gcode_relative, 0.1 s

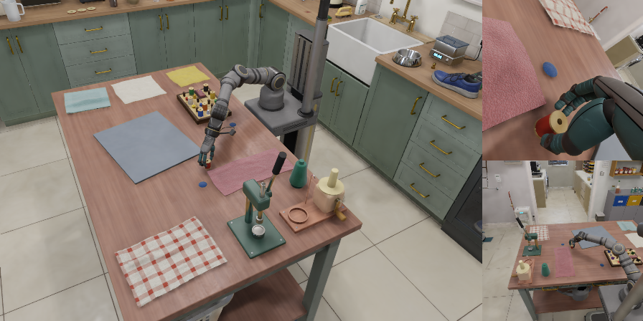R 604 332 35, 0 0 -100, 89 46 0, 36, tips 13 15 104, 20 63 105, 5 64 105. Base. Camera 1108 1440 1084, -39 -65 -65, -87 49 4

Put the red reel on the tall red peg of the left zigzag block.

G91 G1 X-0.3 Y0.2 Z-0.4 A0.0 B0.0 C0.0 S34.0
M100 (thumb) -0.1 3.5 0.0
M100 (index) 0.0 -2.0 0.0
M100 (middle) 0.0 -2.5 0.0
